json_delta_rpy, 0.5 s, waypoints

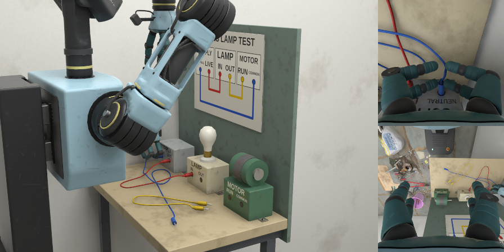R 285 15 477, 0 0 -100, 0 100 0, 112, tips 19 -66 131, 19 66 131, -19 66 131, -19 -66 131. L 481 529 33, 0 0 -100, 1 100 0, 10, tips 19 14 108, 19 -12 108, -19 -13 108, -19 13 108. Base. Camera -307 -1123 635, 49 84 -25, 86 -50 0

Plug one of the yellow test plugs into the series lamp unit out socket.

{"right": {"position": {"x": 0.5, "y": 0.1, "z": -0.2}}, "left": {"position": {"x": -43.6, "y": -45.3, "z": 32.0}, "rotation": {"roll": 0.0, "pitch": 0.0, "yaw": -0.1}, "grip": 0.22, "thumb": {"thumb_x": 0.0, "thumb_y": 6.7, "thumb_z": 0.6}, "index": {"index_x": 0.0, "index_y": -8.2, "index_z": 1.3}, "middle": {"middle_x": 0.0, "middle_y": -7.5, "middle_z": 0.9}, "ring": {"ring_x": 0.0, "ring_y": 7.6, "ring_z": 1.5}}, "base": {"forward": 0.3, "left": 0.0, "turn_left": 0.0}}
